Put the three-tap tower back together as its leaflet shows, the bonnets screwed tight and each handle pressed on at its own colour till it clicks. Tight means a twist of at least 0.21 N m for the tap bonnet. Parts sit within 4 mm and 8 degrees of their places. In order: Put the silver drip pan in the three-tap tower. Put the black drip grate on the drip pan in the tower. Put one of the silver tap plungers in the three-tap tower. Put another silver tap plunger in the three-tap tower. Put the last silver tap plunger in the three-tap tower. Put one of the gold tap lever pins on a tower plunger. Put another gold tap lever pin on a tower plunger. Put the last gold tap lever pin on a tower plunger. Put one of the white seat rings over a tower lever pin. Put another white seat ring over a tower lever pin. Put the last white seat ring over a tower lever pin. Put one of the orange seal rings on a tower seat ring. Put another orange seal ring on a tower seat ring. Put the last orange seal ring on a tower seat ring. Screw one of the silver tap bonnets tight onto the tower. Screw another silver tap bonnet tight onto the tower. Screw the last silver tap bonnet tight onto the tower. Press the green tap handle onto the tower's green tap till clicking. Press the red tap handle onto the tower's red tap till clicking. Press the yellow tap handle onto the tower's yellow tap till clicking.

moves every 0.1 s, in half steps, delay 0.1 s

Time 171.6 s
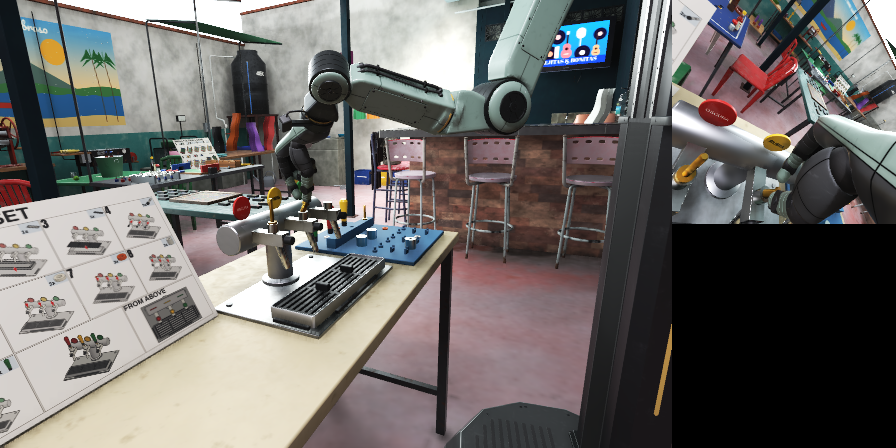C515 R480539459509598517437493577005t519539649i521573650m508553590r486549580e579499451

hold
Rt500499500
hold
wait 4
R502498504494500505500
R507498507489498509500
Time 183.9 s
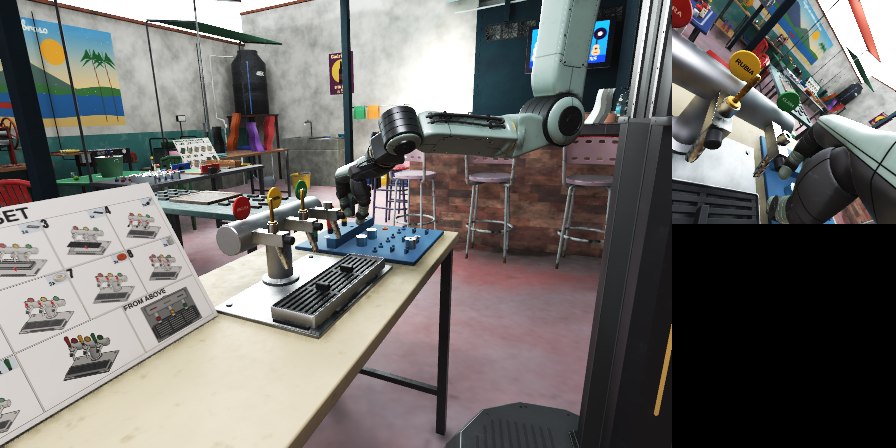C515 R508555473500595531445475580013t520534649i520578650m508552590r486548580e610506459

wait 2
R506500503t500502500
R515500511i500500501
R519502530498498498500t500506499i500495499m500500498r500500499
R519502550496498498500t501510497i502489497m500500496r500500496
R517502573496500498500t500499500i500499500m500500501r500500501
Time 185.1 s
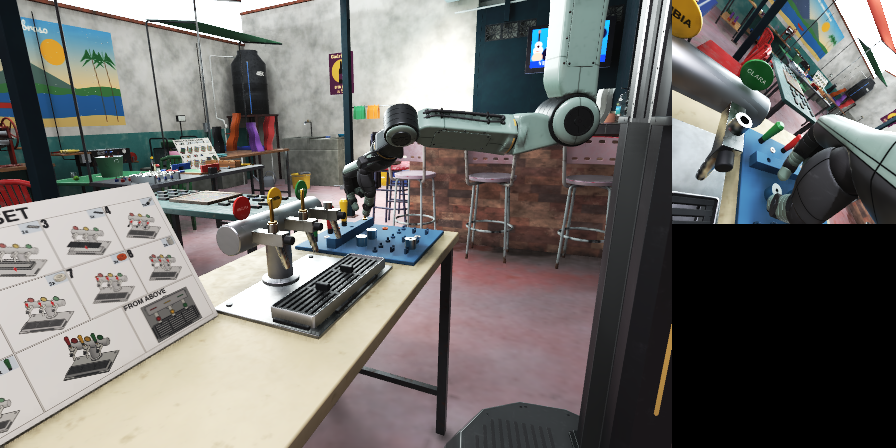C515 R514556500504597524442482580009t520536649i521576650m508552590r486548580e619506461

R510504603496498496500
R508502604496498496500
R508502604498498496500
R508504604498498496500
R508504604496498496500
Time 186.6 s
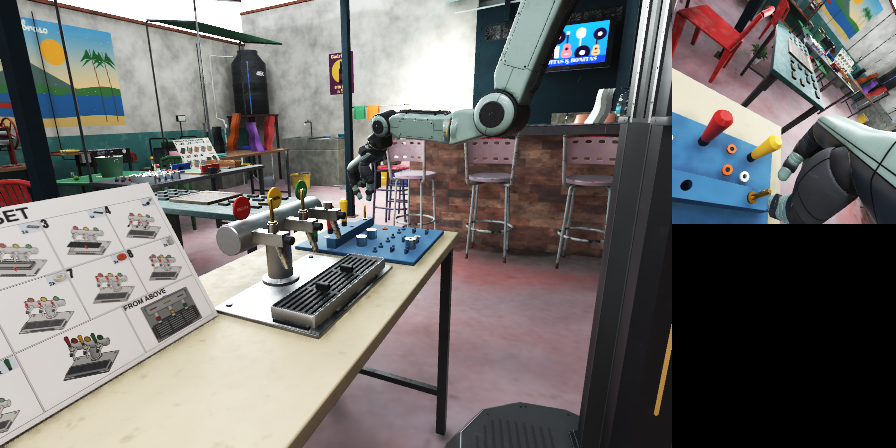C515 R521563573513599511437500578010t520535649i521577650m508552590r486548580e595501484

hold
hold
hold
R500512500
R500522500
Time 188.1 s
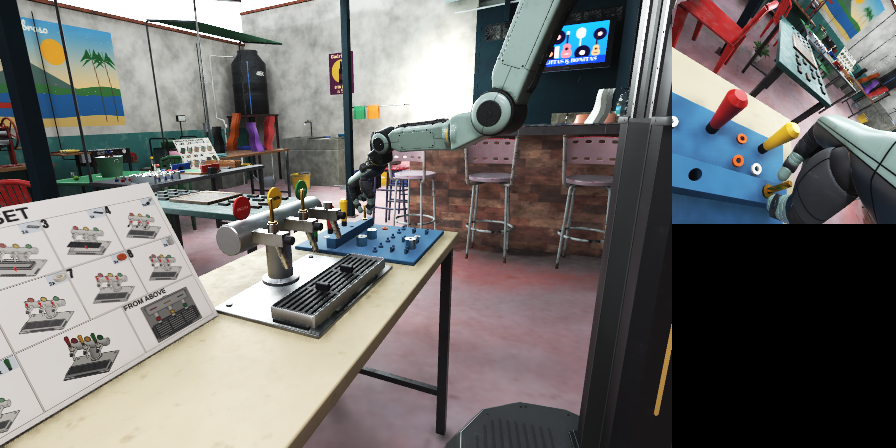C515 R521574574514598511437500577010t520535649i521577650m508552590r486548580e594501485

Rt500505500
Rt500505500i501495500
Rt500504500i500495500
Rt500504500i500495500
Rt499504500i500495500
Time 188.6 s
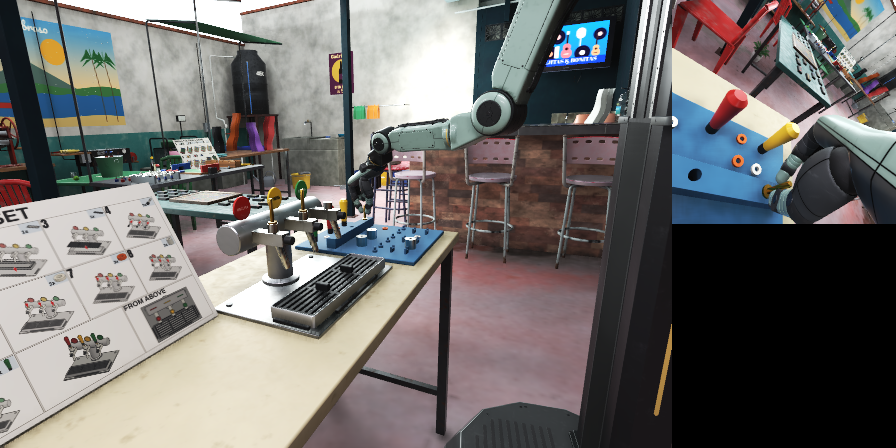C515 R521574574514598511437500577000t520542649i522570650m508552590r486548580e594501485

Rt499505500i500499500
Rt500504498i501495498m500500499r500500499
Rt501507497i501491497m500500497r500500497
Rt502510496i502487495m500499496r500500496
Rm500500496r500500496
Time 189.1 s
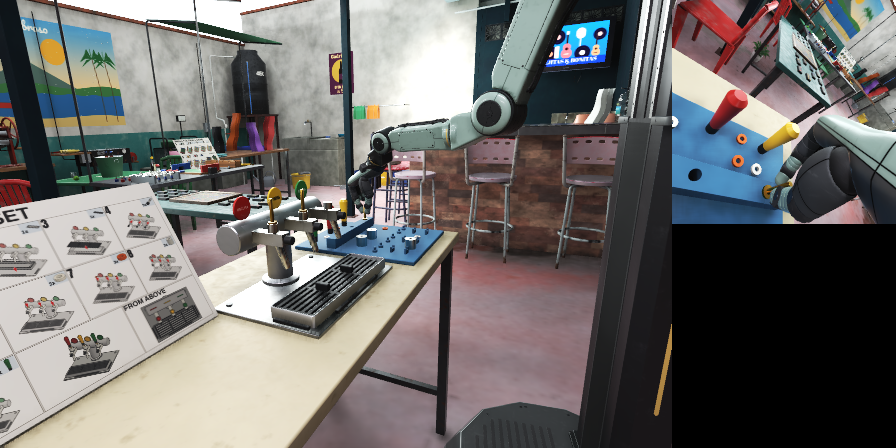C515 R521574574514598511437500577000t519544648i522567650m508552589r486548579e594501485

Rt501511497m500500496r500500497
Rm500500496r500500497
Rt502512496m500500496r500500497
R500498500i502488496m500500496r500501497
R500488500m500500496r500501497
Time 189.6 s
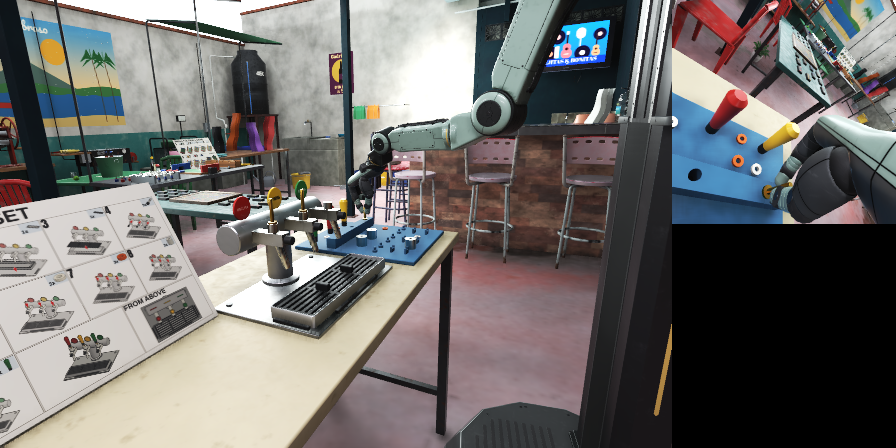C515 R521574574514598511437500577000t519545648i522566650m508552582r486548573e594501485

R500476500m500500496r500501497
R502468498m500501497r500501497
R502464500
R500468500m500502498r500502498
R500474500
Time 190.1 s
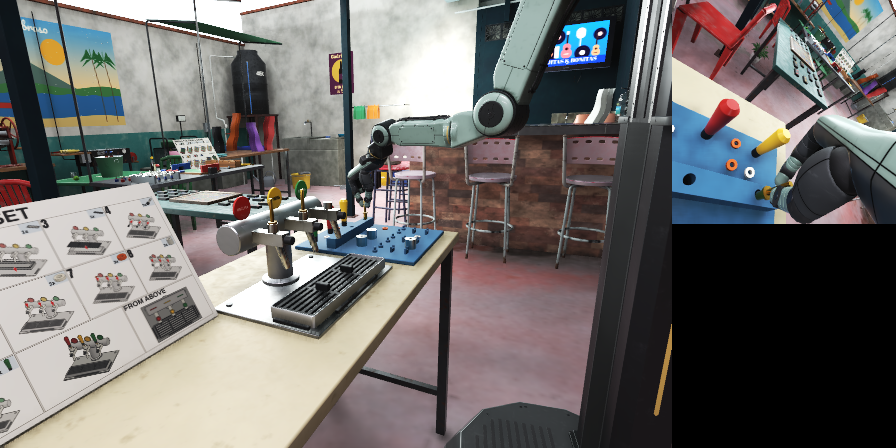C515 R521568574513598512437499577000t520545648i522566650m508553577r486550568e595501484

R500486498
hold
R500500500
hold
R498498496
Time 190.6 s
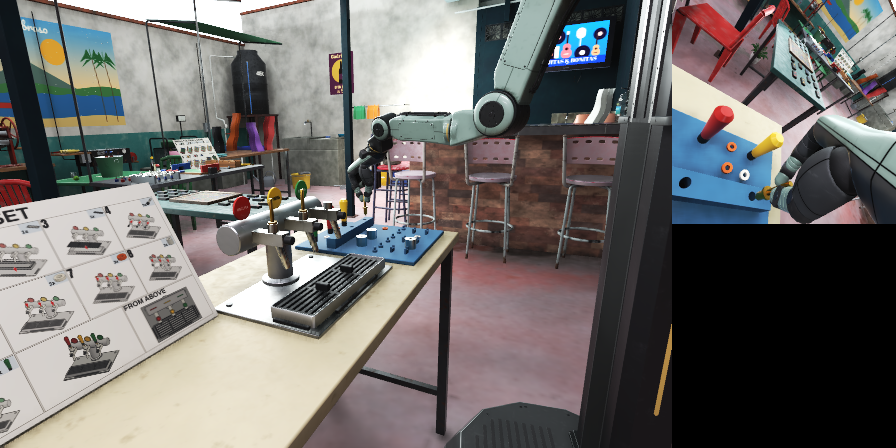C515 R521564574513598511437500577000t520545648i522566650m508555575r486552567e595501484

R492490477
R485478451
R479470430
R474464416
R471462408500500500500
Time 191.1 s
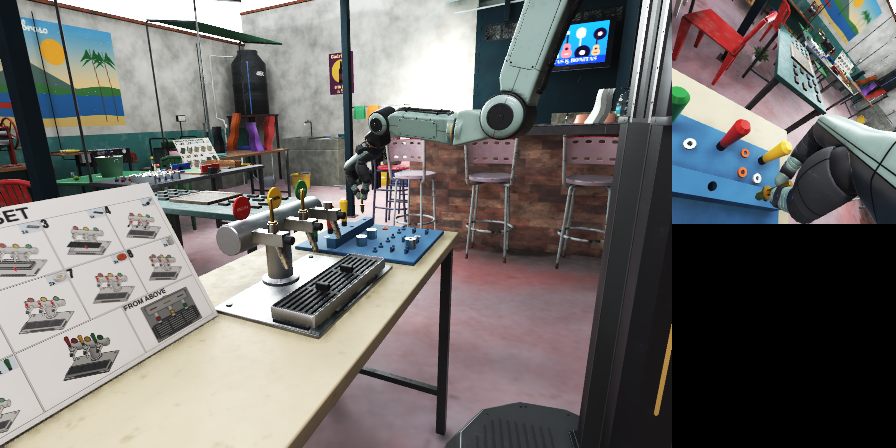C515 R517559562513598512437499577000t520545648i522566650m508555575r486552567e597503479

R469462407
R469460407500500500500
R468460405
R468460405500500500500
R468460405
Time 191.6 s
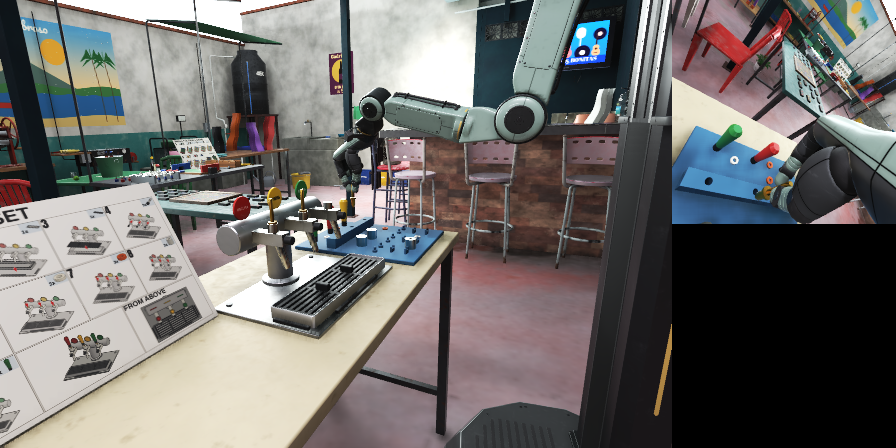C515 R509548536513598513437498578000t520545648i522566650m508555575r486552567e600505470

R468460405
R468460405498500500500
R468460405
R468460405500500500500
R466460405
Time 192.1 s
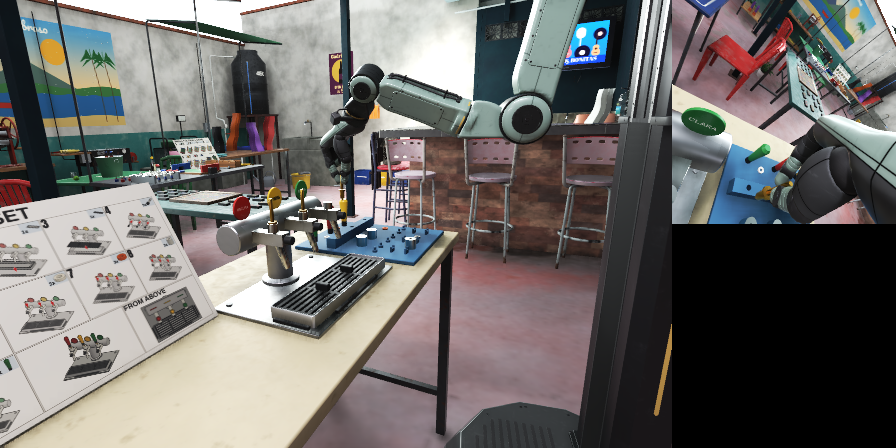C515 R501537510512598514437497578000t520545648i522566650m508555575r486552567e599505465

R469462407
R471466414498500500500
R475476426
R481490448
R489502467
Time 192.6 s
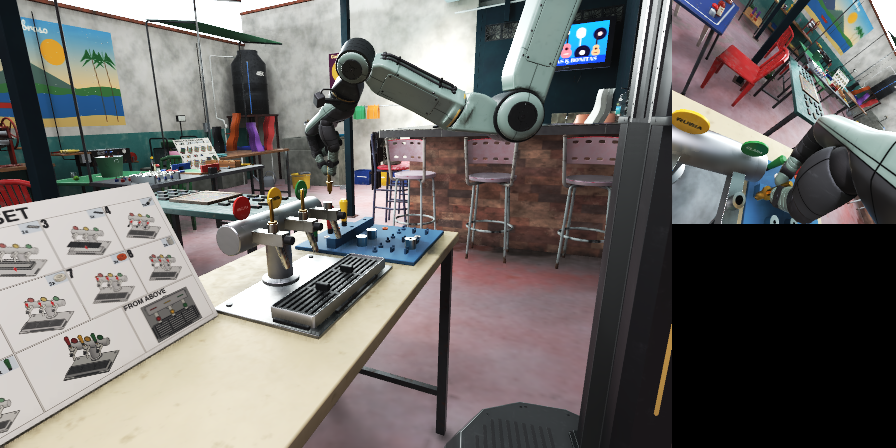C515 R494529487511598514437496578000t520545648i522566650m508555575r486552567e591503461

R494512484
R498514496
R500510500
hold
hold
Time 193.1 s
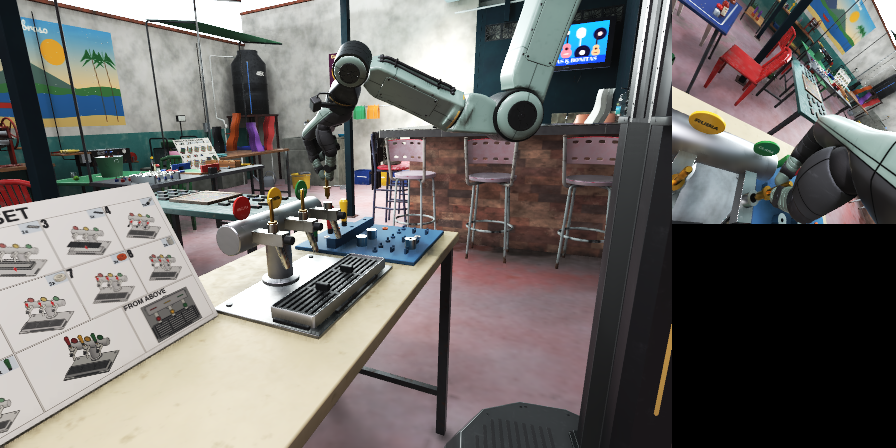C515 R493532484512598514437497578000t520545648i522566650m508555575r486552567e590503460

hold
R498502500
R498506498502500500500
R500510496
R502510496502500502500
R500508498502500502500
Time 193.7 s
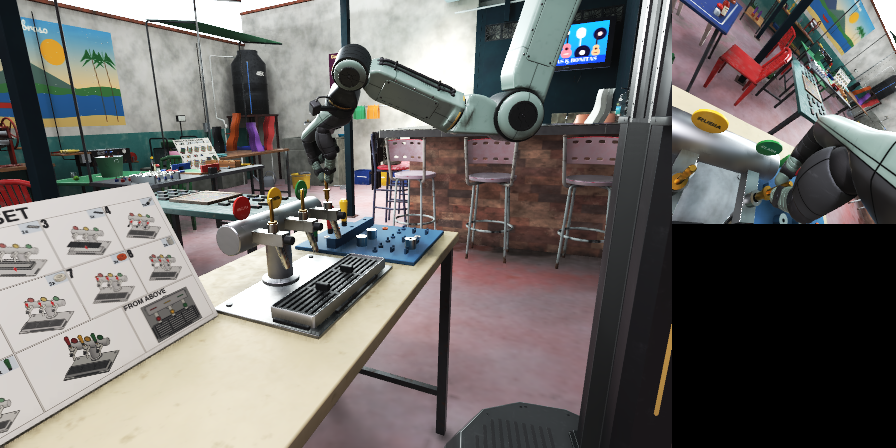C515 R492533484512598515437496578000t520545648i522566650m508555575r486552567e590503460

R500506500
R500504502t503512497
hold
R500502502
R500504502
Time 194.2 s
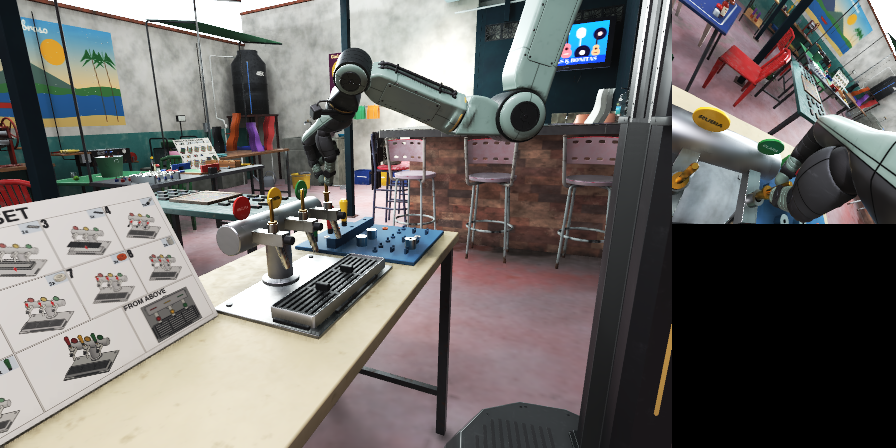C515 R492534484511598515437495578000t520545649i522566650m508555575r486552567e591503460

hold
R500504500
R500506498
R502508498
R500500500
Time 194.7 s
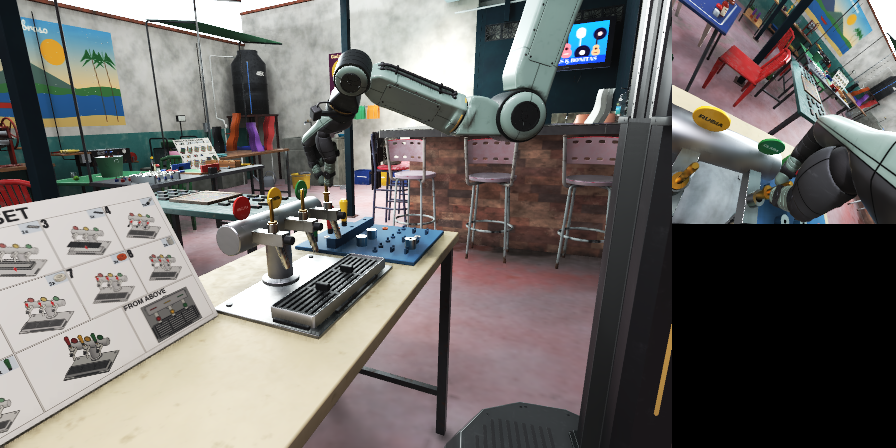C515 R492535484511598515437495578000t520545649i522566650m508555575r486552567e591503460

hold
hold
hold
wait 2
R500492500
R500484500
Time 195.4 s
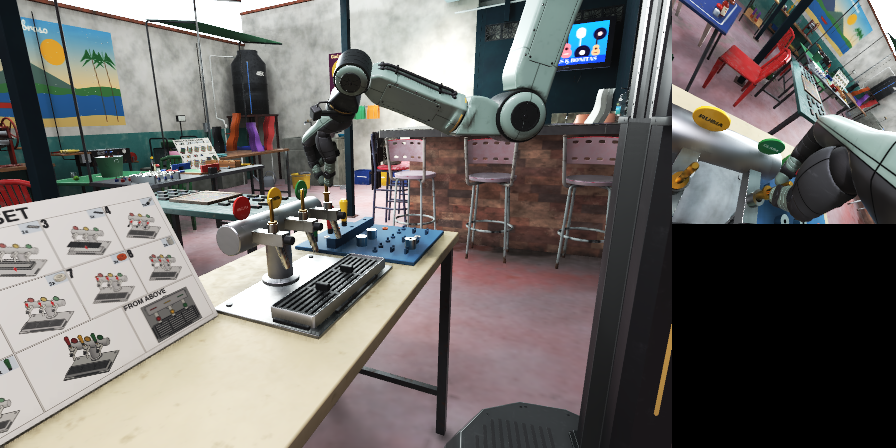C515 R492535484511598515437495578000t521545649i522566650m508555575r486552567e591503460

R500486500
hold
hold
hold
R500502500500500498500
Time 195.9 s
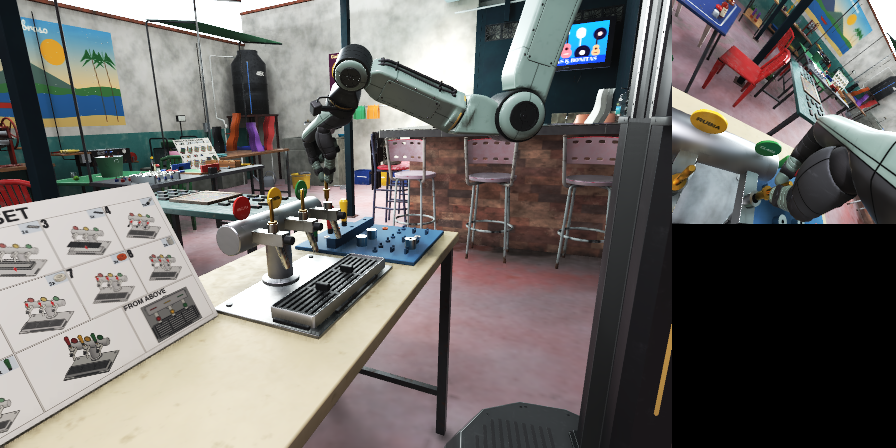C515 R492533484511598515437495578000t521545649i522566650m508555575r486552567e591503460

R500506498
R500506498500500498500
R502506500
hold
R500504502
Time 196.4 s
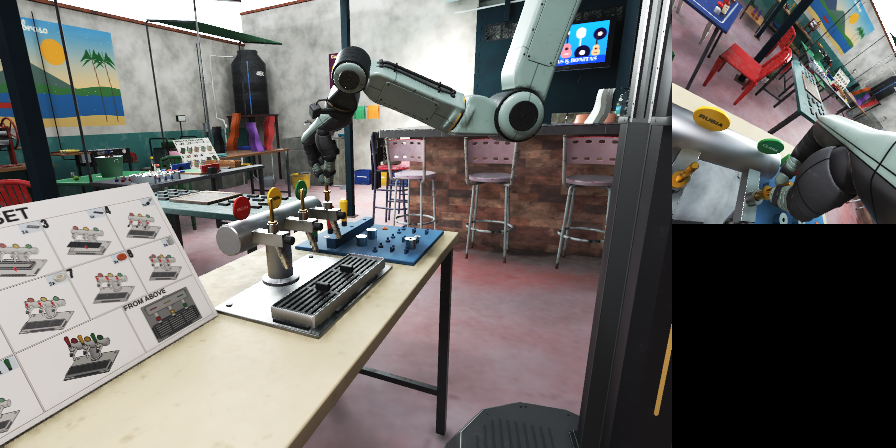C515 R493534484512598515437496578000t521545649i522566650m508555575r486552567e590503460

R500504502
R500504502
hold
R500504500
R500504500
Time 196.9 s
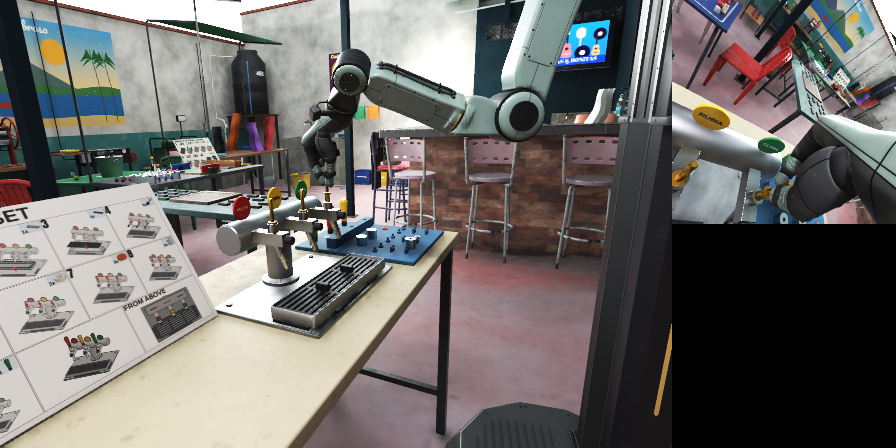C515 R493535484512598515437496578000t521545649i522566650m508555575r486552567e591503460

R500504498
R500506498
R500510500
R500510500
R502510500
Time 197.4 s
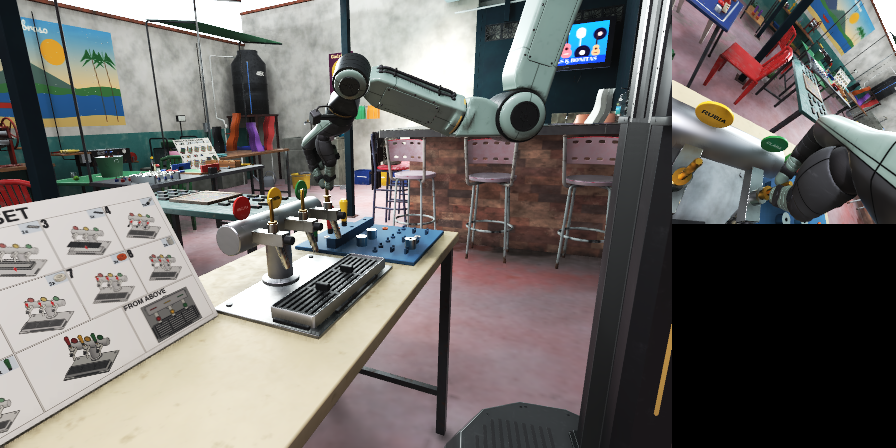C515 R492537484512598515437496578000t521545649i522566650m508555575r486552567e591503460

R502512500
R500512500
R500510500
hold
hold
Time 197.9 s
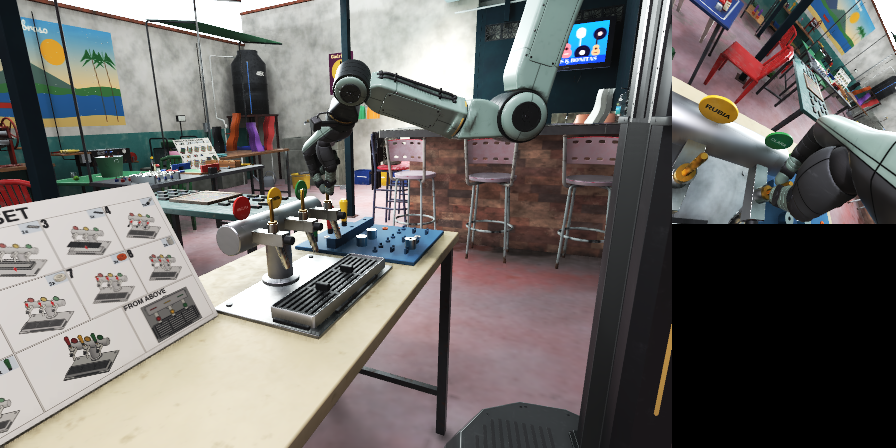C515 R493540484512598515437496578000t520545649i522566650m508555575r486552567e592503460

hold
Rt501508497i501492497
Rt500502499i500498499
Rt500499500i500501500
hold
Rt500499500i500501500
Rt500499500
Rt500496500i499504500
Rt500493500i499508500m500499505r500498504
Rt500491500i499510500m500500505r500497507
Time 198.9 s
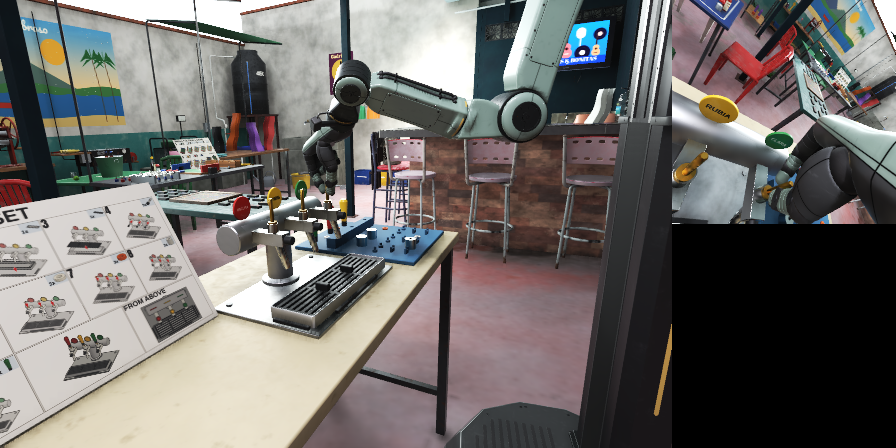C515 R493540484512598515437496578002t520541649i521570650m508554576r486552567e592503460

Ri499507500m500499505r500498509
Rm500497506r500499507
Rm500498506r500499505
Rm500500503
Rt499500500m500500503
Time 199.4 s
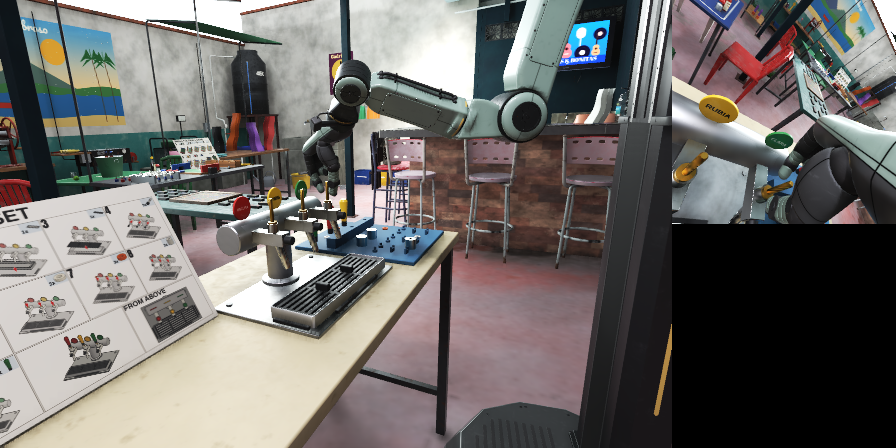C515 R493540484512598515437496578013t520533649i520579650m508551585r486548578e592503460

Rm500500503r500500501
hold
Rm500501502
R500498500
R498488500
R500476498
R502468498
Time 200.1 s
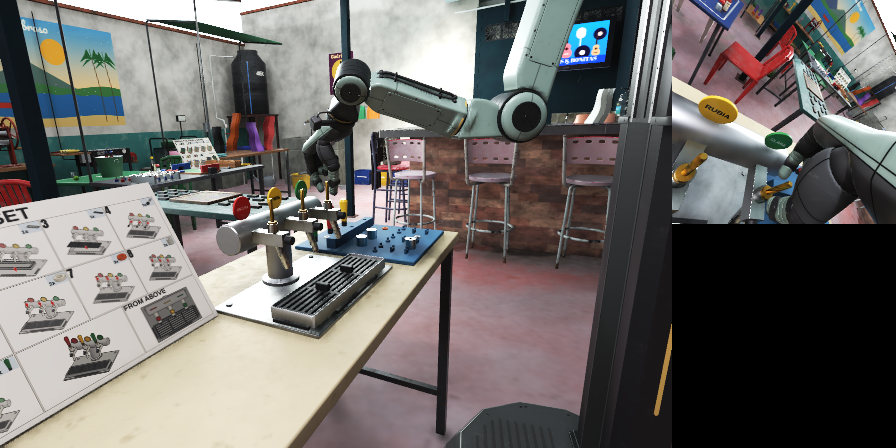C515 R493539484512598515437496578013t519533649i520579650m508552589r486548580e592503460

R509464493
R523460486
R538458478
R553458471
R559460466
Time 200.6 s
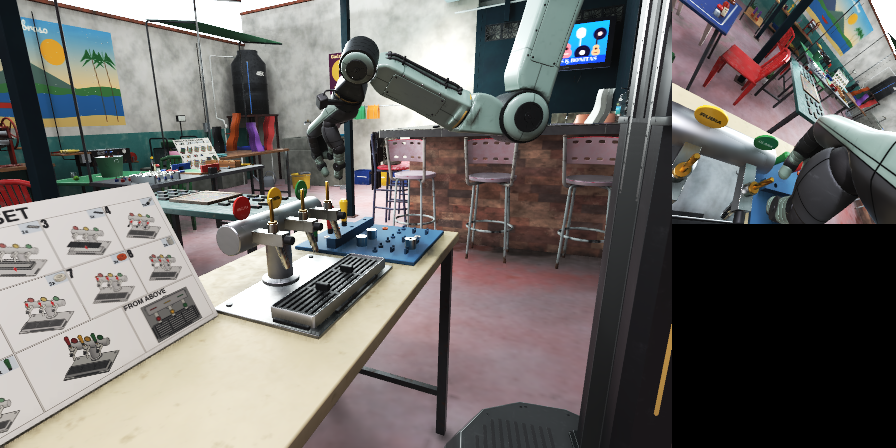C515 R497529481512598515437496577013t519533649i520579650m508552589r486548580e593504459

R557466470
R544476478
R523490488
hold
R498500500
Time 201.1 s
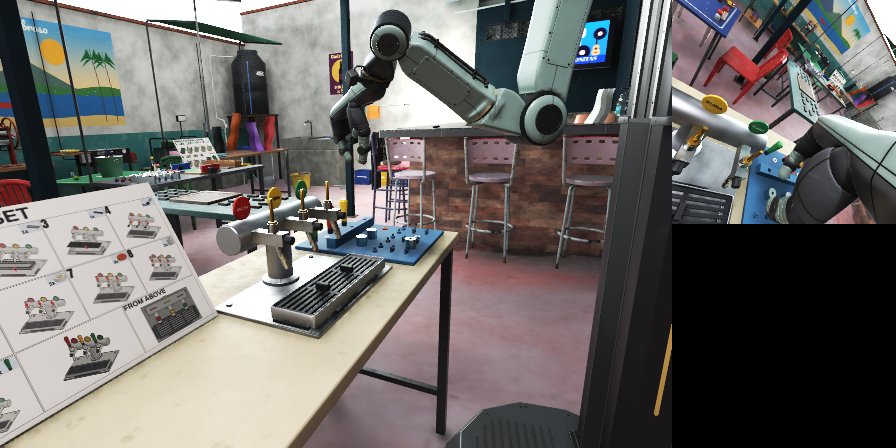C515 R510521474512598515437495577013t519533649i520579650m508552589r486548580e601505458

hold
hold
hold
R500506500
R500518500e500518500
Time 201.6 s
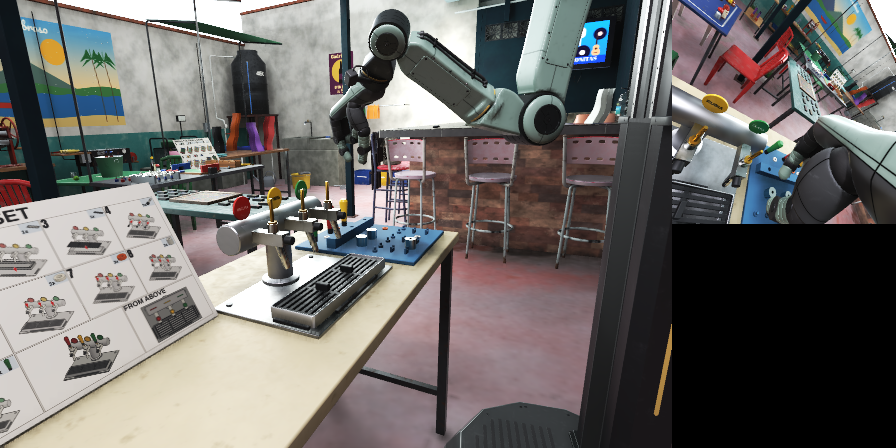C515 R510521474512598515437496578013t519533649i520579650m508552589r486548580e600505458

R500534500e498536500
R500546500e500544500
R500552500e504542502
R500548500e504540500
R502540500e500540500
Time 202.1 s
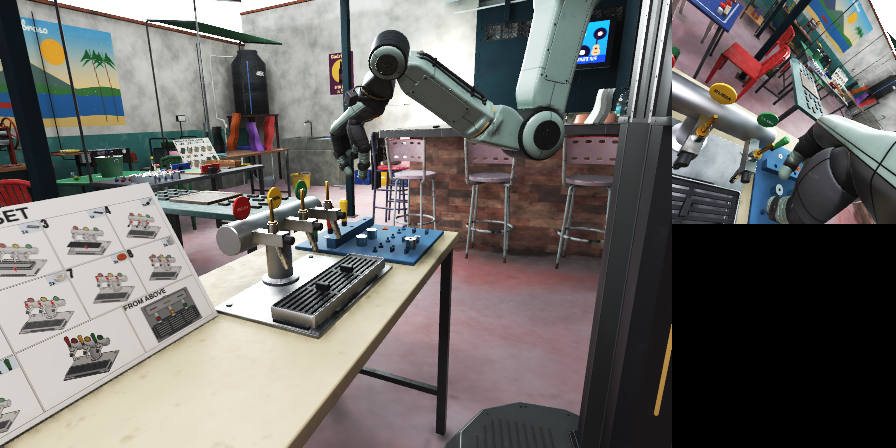C515 R510531474512598515437496578013t519533649i520579650m508552589r486548580e601514458

R500540500e500542500
R500540500e498542500
R500542500e500542500
R500536500e498540500
R500526500e494538499
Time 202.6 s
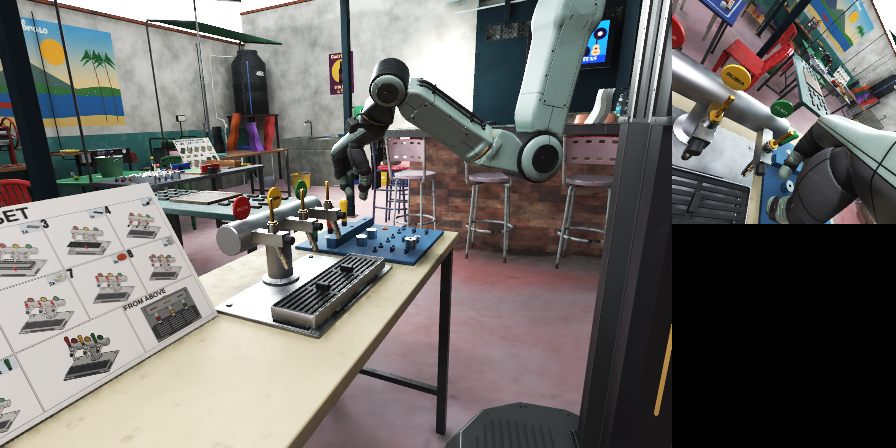C515 R510543474512598515437496578013t519533649i520579650m508552589r486548580e601525458

hold
hold
hold
hold
hold
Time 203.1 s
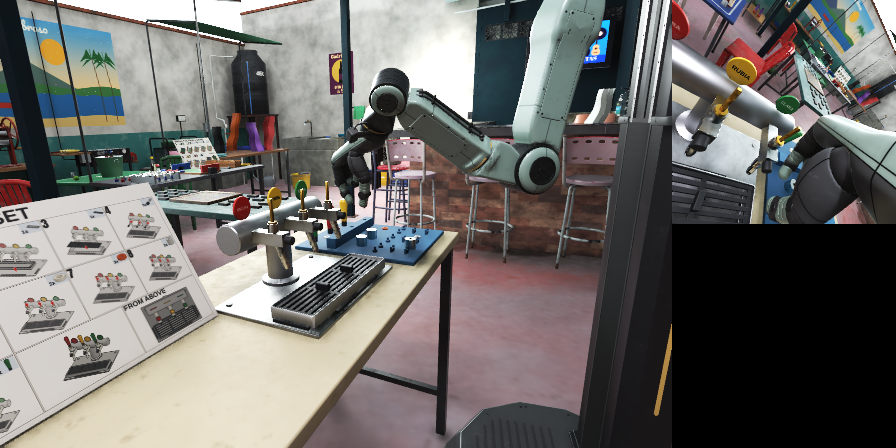C515 R510546474512598515437496578013t519533649i520579650m508552589r486548580e600530458

R505504526498504500500t500502500i500497500
R507508554498510500500t500505500i500494500
R510512577498516500500t500505500i501494500
R511514589498518500500t500505500i501494500
R511516595498522502500t500505500i501494500
